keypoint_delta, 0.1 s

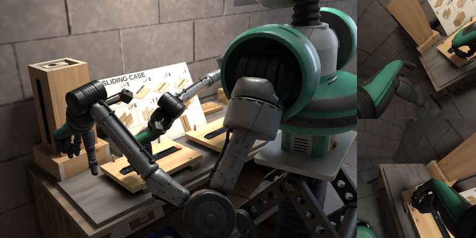R -123 534 902, 5 100 -3, -98 6 18, 0, tips 15 40 124, 24 54 125, 6 52 125, -10 41 61, -22 40 55. L -243 413 742, 0 100 0, 64 0 -77, 96, tips 15 12 123, 24 -105 124, 7 -106 126, -10 -40 66, -21 -39 59. Base. Camera 1454, -1 38 92, 100 3 0

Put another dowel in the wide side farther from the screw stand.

R504506499499501503499501503t500505498i499498499m500498499r499501499l500500501 L500500500t500500500i499499500m500500500l500500500 B500500500
